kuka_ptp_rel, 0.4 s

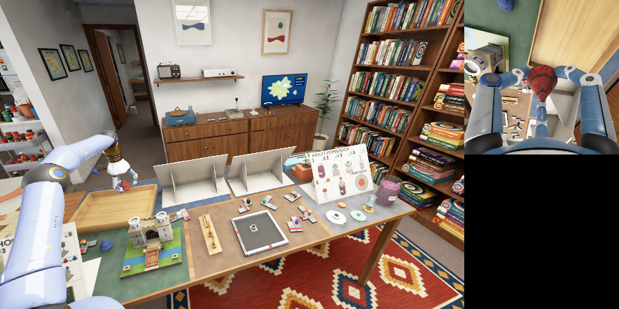R joints -13 58 -40 49 33 82 2, 667 -11 234, 0 0 -100, 95 -31 1, 47, tips 0 -31 146, 28 16 146, -27 15 146. Torso joints 580. Base. Camera -207 -302 801, 85 -24 -47, -29 -96 -2

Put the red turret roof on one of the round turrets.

PTP_REL {A1 -5.35, A2 -16.66, A3 0.92, A4 29.54, A5 -7.06, A6 -13.12, A7 -24.90}
GRIP(31.9)
